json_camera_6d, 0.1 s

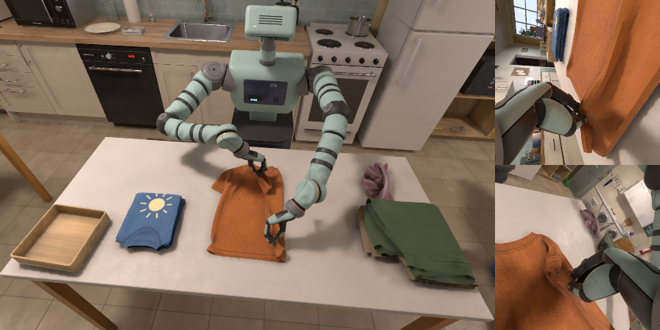R 39 29 991, 7 80 59, 100 -7 -2, 0, tips 13 38 102, 18 47 105, 4 46 104. L 87 245 823, -6 98 18, 100 6 2, 0, tips 15 -39 101, 18 -49 105, 3 -41 102. Base. Camera 1610, 2 -72 -70
{"right": {"position": [0.039, 0.029, 0.991], "rotation": [-0.023, -0.593, 0.805, 0.997, -0.070, -0.024], "gripper": 0.000, "thumb": [0.013, 0.038, 0.102], "index": [0.018, 0.047, 0.105], "middle": [0.004, 0.046, 0.104]}, "left": {"position": [0.087, 0.245, 0.823], "rotation": [-0.010, -0.178, 0.984, 0.998, 0.058, 0.020], "gripper": 0.000, "thumb": [0.015, -0.039, 0.101], "index": [0.018, -0.049, 0.105], "middle": [0.003, -0.041, 0.102]}, "base": [0.000, 0.000, 0.000]}

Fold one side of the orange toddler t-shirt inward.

{"right": {"position": [0.029, 0.038, 1.001], "rotation": [-0.046, -0.597, 0.801, 0.995, -0.102, -0.018], "gripper": 0.000, "thumb": [0.014, 0.046, 0.099], "index": [0.017, 0.038, 0.101], "middle": [0.004, 0.043, 0.102]}, "left": {"position": [0.082, 0.249, 0.826], "rotation": [-0.012, -0.179, 0.984, 0.999, 0.046, 0.021], "gripper": 0.000, "thumb": [0.017, -0.063, 0.087], "index": [0.016, -0.025, 0.094], "middle": [0.004, -0.036, 0.099]}, "base": [0.000, 0.000, 0.000]}
